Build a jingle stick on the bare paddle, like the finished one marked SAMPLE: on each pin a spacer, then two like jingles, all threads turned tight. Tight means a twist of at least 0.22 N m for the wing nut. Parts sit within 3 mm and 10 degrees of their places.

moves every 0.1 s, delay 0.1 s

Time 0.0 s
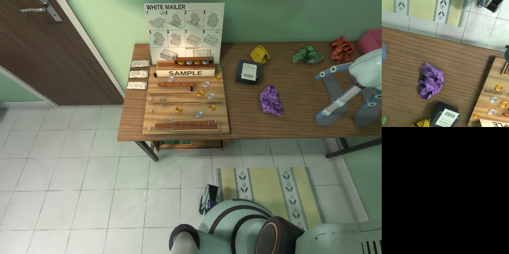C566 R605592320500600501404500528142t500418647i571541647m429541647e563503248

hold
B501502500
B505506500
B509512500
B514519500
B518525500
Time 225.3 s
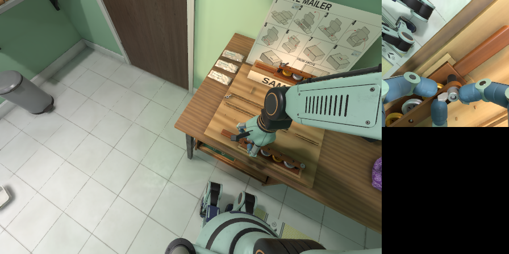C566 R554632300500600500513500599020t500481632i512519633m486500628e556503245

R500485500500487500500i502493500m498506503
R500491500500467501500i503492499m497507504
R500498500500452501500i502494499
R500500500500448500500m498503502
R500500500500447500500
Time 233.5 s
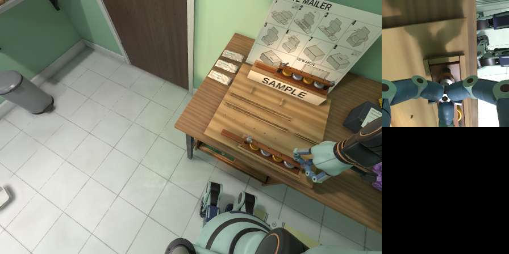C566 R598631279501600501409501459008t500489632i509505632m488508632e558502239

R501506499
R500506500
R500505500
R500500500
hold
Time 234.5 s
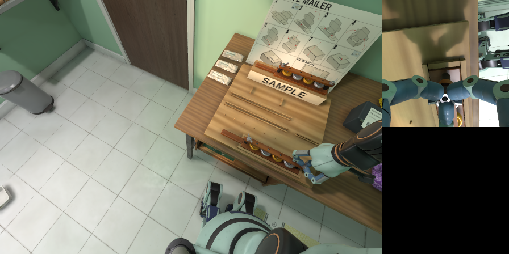C566 R598633279501600501409501459008t500489631i509505632m488508632e559502240

R499500500500517500500t500505497i493497496
R499500500500538500500m508495494
R499500500500550500500i493498496m508494494
R499500500500553500500i492499496
R499500500500554500500
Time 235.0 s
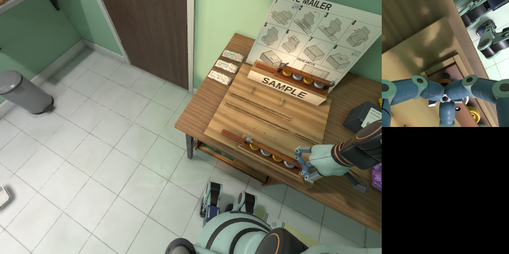C566 R598633279501600501400501506008t500489631i509504632m489509632e559502240

R499500501499554500500
R499500501499553500500
R499500501500554500500
R500500501500553499500
R500500501500554499500
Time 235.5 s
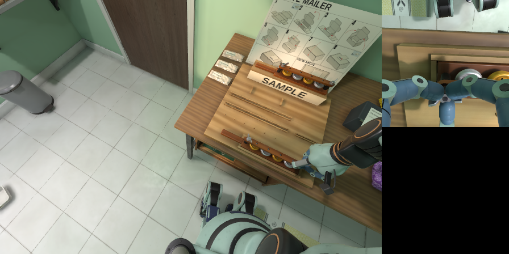C566 R597633279501600499462501593008t500489631i509504632m488509632e559502241

R500500501500554500500i492501495m507492494
R500500501500554500500
R501500501500554500500
R501500501500553500500
R501500500500554500500
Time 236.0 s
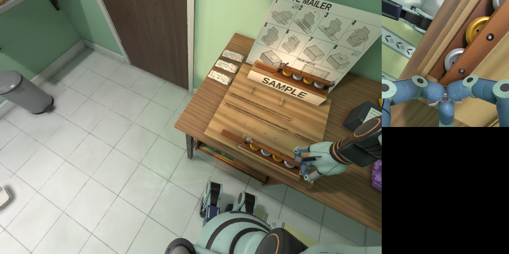C566 R597633279500600499550501586008t500489631i509505632m488508632e560502241

R501500500500554500500
R501500500500553500500
R501500501500554499500
R501500500500553499500i491501496
R501500500500553500500
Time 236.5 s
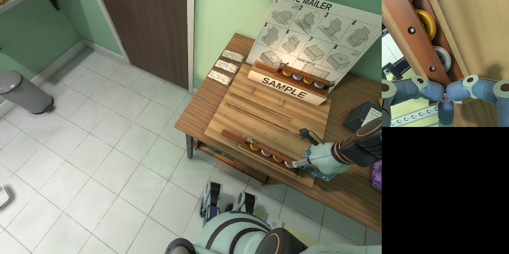C566 R598633280499600500600501492008t500490631i509505632m488508632e560502241

R501500499500554500500
R501500499500553500500
R500500499500553500500
R500500499500553500500
R500500499500553499500
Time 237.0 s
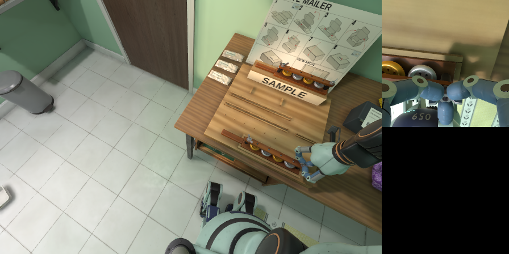C566 R598633279499600501545501411008t500490631i509506632m488508632e560502241

R500500499500554499500
R500500499500553500500
R500500499499553500500t500504498i493499496m508495495
R499500499499533500500t500502499i496500498m504498498
R499500500500505500500t500499500i500501500m499500500
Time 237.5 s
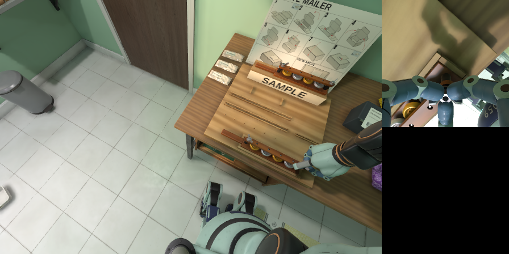C566 R599633279500600501452501412008t500490631i509506632m488508632e559502241

R499500500500494500500t500497500i502502500m497501500
R500500500500496500500t500496500i503503500m496501500
R500492500t500492501i507505500m494503500
R500482500499498500500i508505500m497501500
R500484500499483500500i505502500m499500500
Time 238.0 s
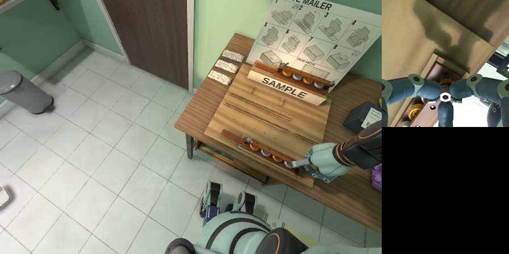C566 R598632279500600501455501411018t500484632i513508632m484510632e558502240

R500493500499462500500t500499500i501500500
R500499501500450500500
R500500501500446500500
R499500500500447500500
R499500500500447501500
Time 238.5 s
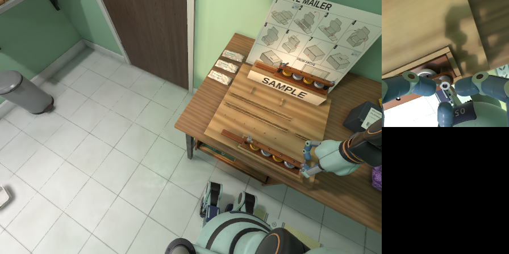C566 R598627279500600500523500403024t500480633i517510632m483510632e556501237

R500500500500446501500
R500500500500446500500
R500500500500446500500
R500500500500447501500
R500500500500447501500
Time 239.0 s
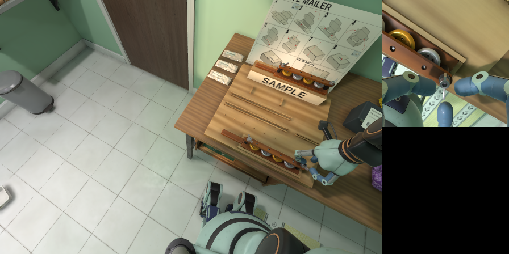C566 R598627279500600500598500479024t500480633i517510632m483510632e556501237

R500500500500447500500
R499500500501446500500
R499500500500447501500
R500500500500447500500
R500500500500446500500
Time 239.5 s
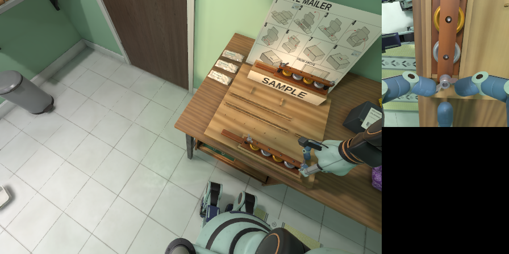C566 R598627279500600500569500572024t500480633i517510632m483510632e556501237

R500500500500446500500
R500500500500446501500
R500500500500446501500
R500500500500447500500
R500500500500446500500
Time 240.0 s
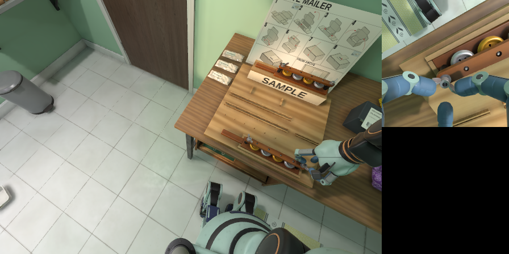C566 R598627279500600500475500597024t500480633i517510632m483510632e556501237

R499500500500445500500
R499500500500446500500
R500500500500446500500
R500500500500446500500
R500500500500447500500
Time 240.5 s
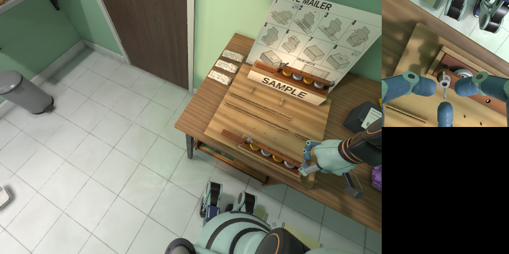C566 R598627279500600500407500537024t500480633i517510632m483510632e556501237

R500500500500463501500
R500500500500485500500
hold
hold
R499508499500506500500
